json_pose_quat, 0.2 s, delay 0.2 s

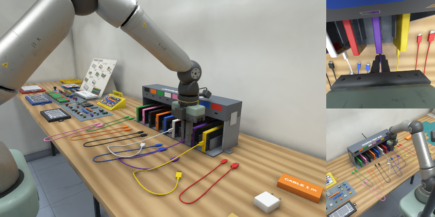R 580 -153 52, 0 0 -100, 0 -100 0, 6. Base. Camera 89 -596 344, 63 73 -28, 76 -65 1
{"arm": {"position": [0.580, -0.153, 0.052], "rotation": [0.000, 1.000, -0.001, -0.001], "gripper": 0.006}, "base": [0.000, 0.000, 0.000]}

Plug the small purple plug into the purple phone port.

{"arm": {"position": [0.592, -0.154, 0.052], "gripper": 0.000}}
